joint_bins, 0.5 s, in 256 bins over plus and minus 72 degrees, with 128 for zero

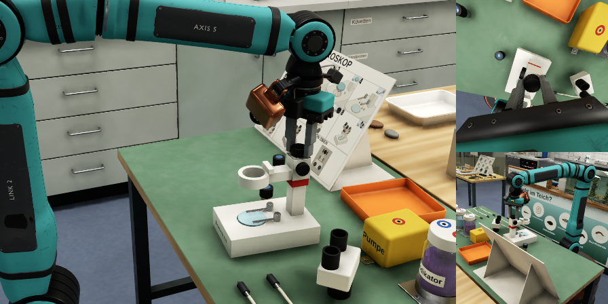R joints 37 -6 105 0 81 137, 484 -322 194, 0 0 -100, 9 -100 0, 30. Camera -392 -940 685, 66 61 -43, 69 -73 1

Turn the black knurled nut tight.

128 128 128 128 128 149 1
